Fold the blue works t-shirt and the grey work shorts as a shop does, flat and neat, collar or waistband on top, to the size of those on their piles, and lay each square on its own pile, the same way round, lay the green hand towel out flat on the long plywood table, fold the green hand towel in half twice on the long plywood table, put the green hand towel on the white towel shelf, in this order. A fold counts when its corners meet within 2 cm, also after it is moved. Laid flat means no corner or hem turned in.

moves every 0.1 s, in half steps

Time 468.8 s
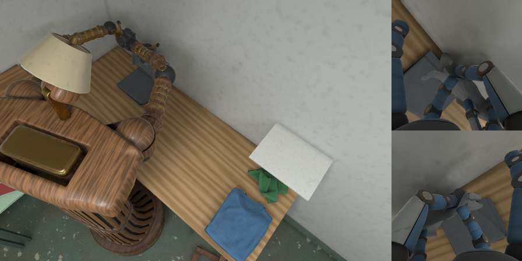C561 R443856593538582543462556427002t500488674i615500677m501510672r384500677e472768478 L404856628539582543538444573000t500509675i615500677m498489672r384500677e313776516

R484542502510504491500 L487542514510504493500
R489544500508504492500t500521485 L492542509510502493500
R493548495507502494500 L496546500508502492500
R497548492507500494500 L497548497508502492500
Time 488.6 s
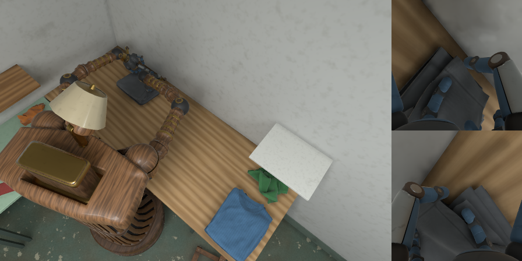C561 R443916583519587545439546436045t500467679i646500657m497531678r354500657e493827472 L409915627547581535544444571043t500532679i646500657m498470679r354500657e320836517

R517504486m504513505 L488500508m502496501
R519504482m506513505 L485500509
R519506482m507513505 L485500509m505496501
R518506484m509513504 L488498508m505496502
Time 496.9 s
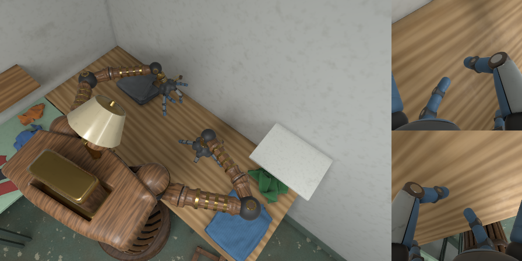C561 R529881416492599508449503414048t500466679i646500657m500534679r354500657e575806320 L493882517548583472572444459044t500532679i646500657m500468679r354500657e351826514

B477445432
B477445431
B477446432
B479449436
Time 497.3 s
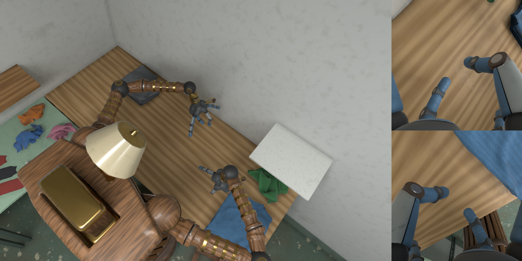C561 R555881366493599510432503427048t500466679i646500657m500534679r354500657e579806264 L540882473541583462562444444044t500532679i646500657m500468679r354500657e401826500

B482455444
B485463454
L495500507499500497500 B489472465
B494483477
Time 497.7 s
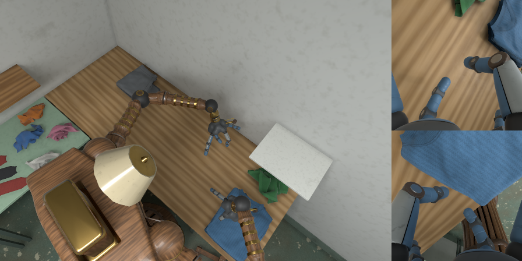C561 R565881333495599512423503436048t500466679i646500657m500534679r354500657e575806225 L565882441536583458554444437044t500532679i646500657m500468679r354500657e433826484

B498493490
hold
hold
hold
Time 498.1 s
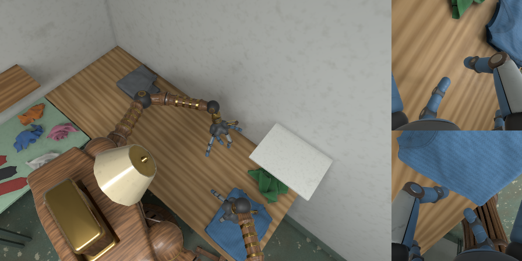C561 R565880333495599511423503437048t500466679i646500657m500534679r354500657e575806221 L566882441536583457553444437044t500532679i646500657m500468679r354500657e436826482

hold
hold
hold
hold
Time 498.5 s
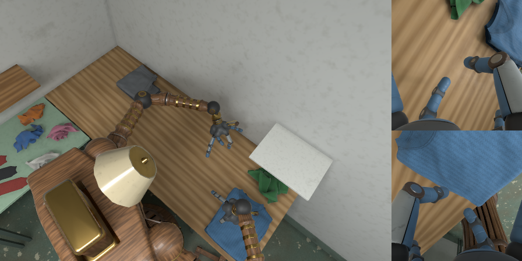C561 R566881332495599511423503437048t500466679i646500657m500534679r354500657e574806220 L566882440536583457553444436044t500532679i646500657m500468679r354500657e437826482

hold
hold
L502502496t500497500m500503500
L510508493498500499500t500495500m500506500
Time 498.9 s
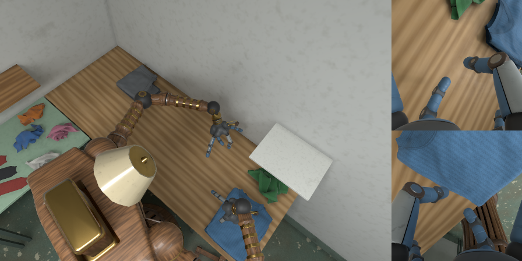C561 R565881332495599511423503437048t500466679i646500657m500534679r354500657e574806220 L567883440536583457553444437041t500530679i646500657m500469679r354500657e437826482

L520518489497500497500t500495500
L530528482495500496500t500495500m500506500
L541540476493500495500t500499500m500502499
L550548472492502492500t500492496i497500503m500512494r502500502
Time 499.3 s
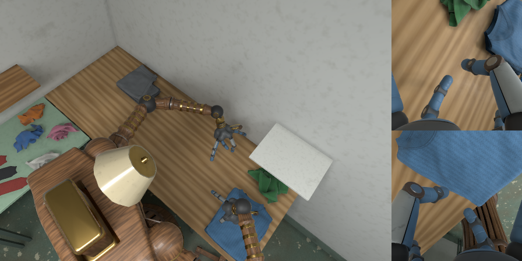C561 R565881332495599511423503437048t500466679i646500657m500534679r354500657e574806220 L575890435538579453551439439030t500525679i646500657m500476679r354500657e443832479

L553552469491502492500t500498500i501500500m500502500r499500500
L552552466491500492500t500495498i499500501m500507497r501500502
L552552466491498490500t500490495i493500506m500515492r507500506
L550552465493498490500t500501502i501500500m500497502r501500500
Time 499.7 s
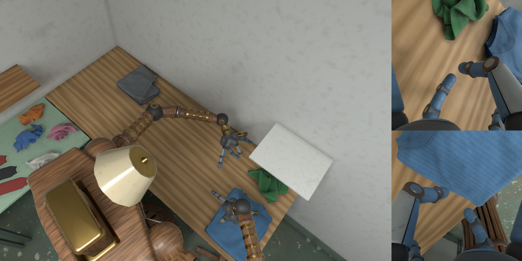C561 R565881332495599511423503437048t500466679i646500657m500534679r354500657e574806220 L588902428543574447547432443008t500516674i642500661m500488673r360500663e452843472

L548552464492498492500t500500501i499500500m500500501r499500499
L548550466492500492500t500507504i504500496m500489506r497500497
L539544471492500492500r497500497
L530534476494498493500r495500496
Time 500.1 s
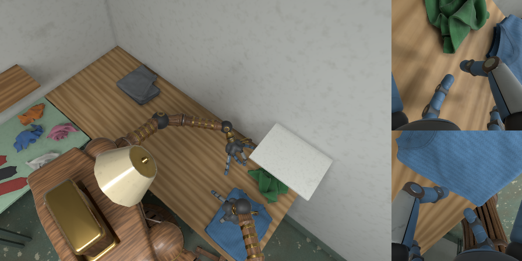C561 R566881332495599511423503437048t500466679i646500657m500534679r354500657e574806220 L598913421546568443543427447025t500522679i645500658m500478679r362500665e461852463

L518520484t500501500r494500495
L508510491499498497500r496500497
L502504496r495500496
Lr496500496
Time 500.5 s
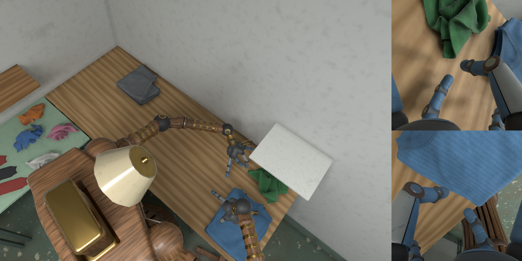C561 R565881332495599511423503437048t500466679i646500657m500534679r354500657e574806220 L601915419547567443543426448026t500523679i646500657m500477679r357500660e463855460

L497498501
Lr497500497
Lr497500497
hold
L498498499
L499496497r497500497
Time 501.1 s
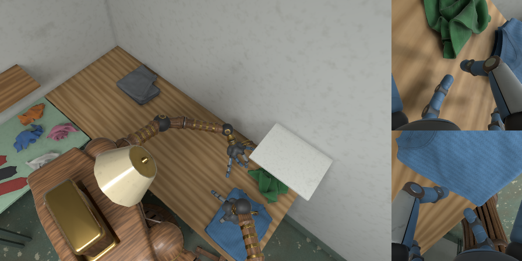C561 R565881332495599511423503437048t500466679i646500657m500534679r354500657e574806220 L601915419547567443543426448026t500523679i646500657m500477679r358500662e463855460

hold
Lr497500497
Lr497500497
Lr497500497
L498500499500502500500r497500497
L501502498r497500497
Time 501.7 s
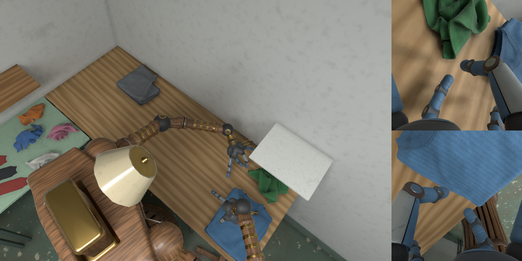C561 R565881332495599511423503437048t500466679i646500657m500534679r354500657e574806220 L601915419547567442542426448026t500523679i646500657m500477679r361500664e464855460

L506506496502502501500r497500497
L513512495502504501500r496500496
L520516489504506502500
L526520485505508502500r494500495
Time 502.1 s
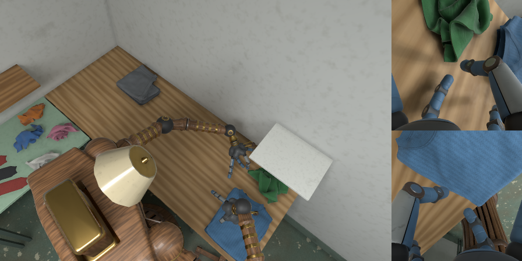C561 R565881332495599511423503437048t500466679i646500657m500534679r354500657e574806220 L604918417544568442541427446026t500523679i646500657m500477679r363500666e469854456

L530518481505508502500
L528512475
L525506474502500501500r495500496
L519500478r495500496
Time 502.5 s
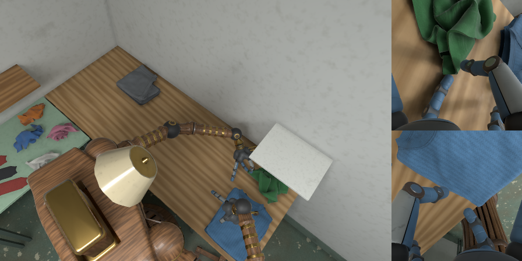C561 R566881332495599511423503437048t500466679i646500657m500534679r354500657e574806220 L611922412540570442541429442026t500523679i646500657m500477679r360500663e479853448

L513498481r495500496
L506496487r496500496
L502496495r497500497
hold
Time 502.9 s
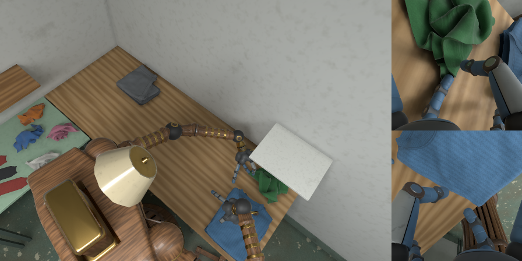C561 R565881332495599511423503437048t500466679i646500657m500534679r354500657e574806220 L614922410541571442541429442026t500523679i646500657m500477679r355500659e482852445

L496498498
hold
hold
hold
Lt500495500m500505500
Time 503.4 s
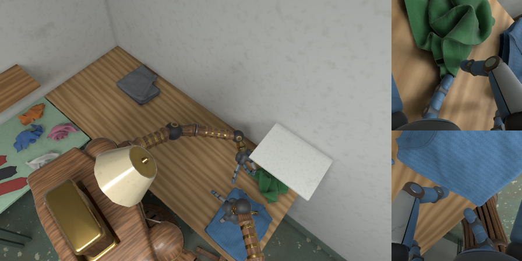C561 R565881332495599511423503437048t500466679i646500657m500534679r354500657e574806220 L614922409541571442541429442026t500523679i646500657m500477679r354500658e482852445

L498498499
Lt500495500m500506499
Lt500495500m500506499
Lt500495500m500505500
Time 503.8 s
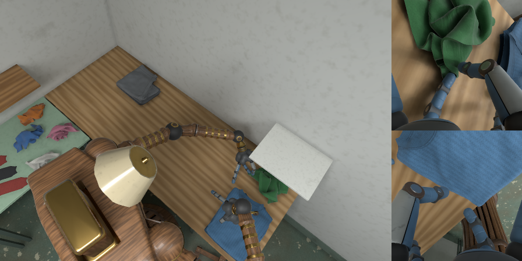C561 R565881332495599511423503437048t500466679i646500657m500534679r354500657e574806220 L614922409541571442541429442012t500515679i646500657m500484679r354500658e482852445

Lt500495500m500505500
Lt500495500m500505500
Lt500495500m500505500
Lt500495500m500506500
